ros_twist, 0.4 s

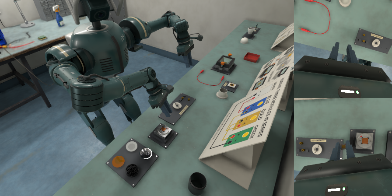R 430 4 84, 49 12 -86, 24 -97 -1, 18. L 353 331 159, 34 3 -94, 6 -100 -1, 25. Base. Camera 714 -489 671, -48 58 -66, 79 62 -3

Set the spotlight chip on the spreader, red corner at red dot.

right_twist: {linear: {x: 0.004, y: -0.027, z: 0.011}, angular: {x: -0.03, y: 0.09, z: 0.38}}
right_gripper: {position: 0.014}
left_twist: {linear: {x: 0.000, y: 0.000, z: 0.000}, angular: {x: 0.00, y: 0.00, z: 0.00}}
left_gripper: {position: 0.025}
cmd_vel: {linear: {x: 0.000, y: 0.000}, angular: {z: 0.000}}
